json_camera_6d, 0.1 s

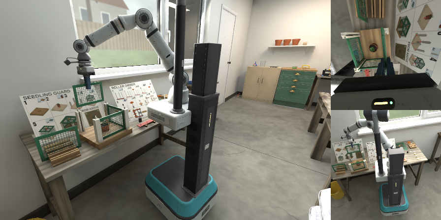R -461 -137 909, -1 94 34, -81 -21 55, 4. Base. Camera 1209, 0 -94 -35
{"arm": {"position": [-0.461, -0.137, 0.909], "rotation": [-0.589, 0.265, -0.763, -0.808, -0.207, 0.552], "gripper": 0.004}, "base": [0.000, 0.000, 0.000]}

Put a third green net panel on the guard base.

{"arm": {"position": [-0.459, -0.138, 0.923], "rotation": [-0.585, 0.275, -0.763, -0.811, -0.206, 0.547], "gripper": 0.000}, "base": [0.000, 0.000, 0.000]}
